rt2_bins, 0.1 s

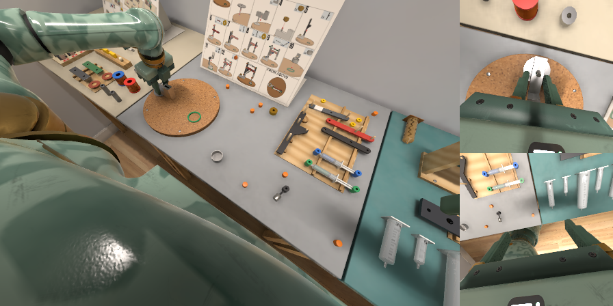R 347 -222 256, 0 0 -100, 0 -100 0, 110. L 428 514 37, 0 27 -96, 100 -1 0, 30. Base. Head 34 63. Camera 179 36 437, 37 26 -89, 57 -82 0

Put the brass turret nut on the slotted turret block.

0 128 128 128 128 128 128 0 128 129 132 128 128 128 187 128 128 128 128 128
